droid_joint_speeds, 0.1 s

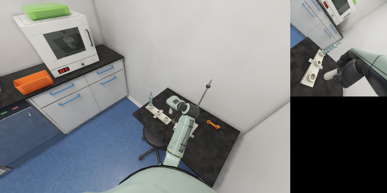R joints 5 16 106 31 -80 -59, 679 57 195, 39 -4 -92, 56 80 20, 21, tips 20 35 148, 31 75 150, 8 76 149, -13 50 71. Torso joints 642. Base. Camera 104 31 883, 64 27 -72, 39 -92 0

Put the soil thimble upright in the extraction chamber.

[0.17, 0.28, 0.35, 0.09, -0.61, 0.23, 0.94, 0.000, 0.000, 0.000, 0.000, 0.000, 0.000, 0.000, 0.000, 0.000, 0.000, 0.009, -0.009, 0.000, 0.000, 0.000, 0.00]
